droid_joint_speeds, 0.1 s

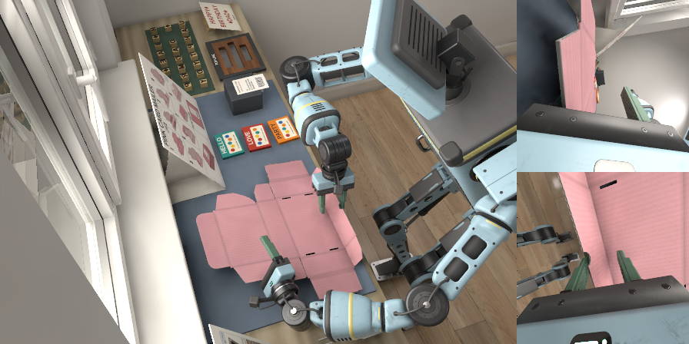R joints 106 26 -89 120 -109 78 6, 396 -11 50, 6 23 -97, 100 -3 6, 50. L joints 87 29 -70 57 -15 57 -38, 642 79 89, 15 -99 2, -36 -4 93, 70. Torso joints 359. Base. Camera 812 767 1326, -15 -60 -79, -95 30 -4

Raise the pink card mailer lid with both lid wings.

[0.00, -0.04, 0.12, -0.42, 0.51, 0.02, -0.37, 0.26, -0.04, -0.05, 0.07, -0.10, 0.02, 0.09, -0.16, 0.36, 0.000, 0.000, 0.000, 0.00]
